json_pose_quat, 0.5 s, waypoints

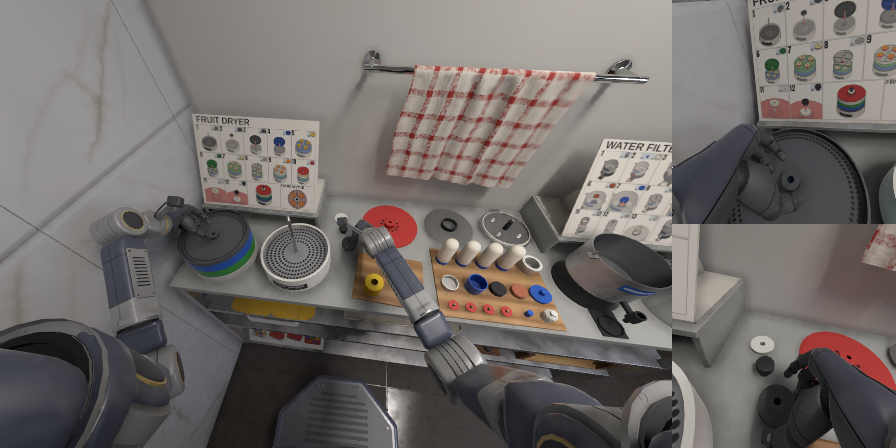R 599 -3 832, 12 40 -91, 96 -28 0, 49, tips 15 3 124, 15 90 125, 6 43 74, -10 40 66, -22 39 60. L 514 436 952, 19 -38 -91, -89 -45 0, 27, tips 15 -17 125, 15 -76 125, 6 -43 74, -10 -40 66, -21 -39 60. Base. Head 5 50. Camera 110 8 1500, 64 6 -77, 9 -100 0
{"right": {"position": [0.599, -0.003, 0.832], "rotation": [0.130, -0.780, -0.587, -0.171], "gripper": 0.049, "thumb": [0.015, 0.003, 0.124], "index": [0.015, 0.090, 0.125], "middle": [0.006, 0.043, 0.074], "ring": [-0.010, 0.040, 0.066], "little": [-0.022, 0.039, 0.060]}, "left": {"position": [0.514, 0.436, 0.952], "rotation": [0.113, 0.832, -0.511, 0.185], "gripper": 0.027, "thumb": [0.015, -0.017, 0.125], "index": [0.015, -0.076, 0.125], "middle": [0.006, -0.043, 0.074], "ring": [-0.010, -0.040, 0.066], "little": [-0.021, -0.039, 0.060]}, "base": [0.000, 0.000, 0.000], "head": [0.088, 0.873]}

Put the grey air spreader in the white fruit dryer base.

{"right": {"position": [0.599, -0.002, 0.814], "rotation": [0.125, -0.779, -0.588, -0.176], "thumb": [0.015, 0.002, 0.124], "ring": [-0.010, 0.040, 0.065], "little": [-0.021, 0.039, 0.060]}, "left": {"position": [0.514, 0.435, 0.953], "little": [-0.021, -0.040, 0.060]}, "head": [0.090, 0.870]}
